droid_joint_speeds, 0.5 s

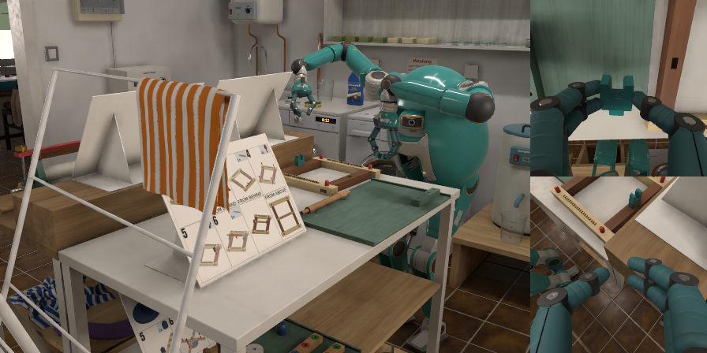R joints 92 134 -81 121 149 -55 20, 364 -379 193, 33 57 -75, 87 -50 0, 20, tips 0 -19 145, 12 18 146, -12 18 146. L joints 98 63 -58 122 -91 98 2, 438 143 129, 12 2 -99, 20 -98 0, 31, tips 0 22 144, 12 -25 146, -12 -26 146. Torso joints 420. Base. Camera 1800 1362 577, -55 -78 -29, -82 58 0

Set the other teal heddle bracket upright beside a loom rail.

[0.00, 0.00, 0.00, 0.00, 0.00, 0.00, 0.00, 0.84, 0.000, 0.000, 0.000, 0.000, 0.000, 0.000, 0.000, 0.000, 0.000, -0.11, 0.07, 0.07, 0.19, -0.28, -0.29, -0.98, 0.87, 0.000, 0.000, 0.000, 0.000, 0.000, 0.000, 0.000, 0.000, 0.000, 0.000, 0.000, 0.000, 0.000]
